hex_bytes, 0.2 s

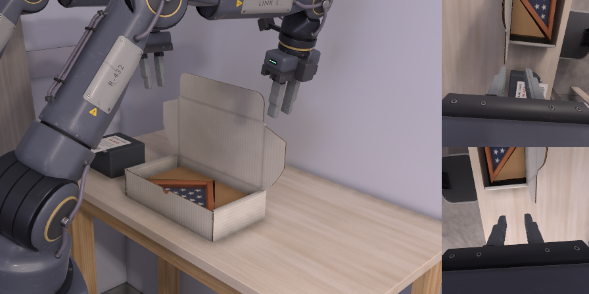R 124 315 1076, -15 98 15, 71 0 70, 30. L -156 348 1398, 15 97 -17, -70 -2 -71, 30. Base. Camera 598, 1 35 94, 100 -2 0

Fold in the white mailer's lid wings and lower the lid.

800800800800800800B988587598918277DC80ABA3800800800
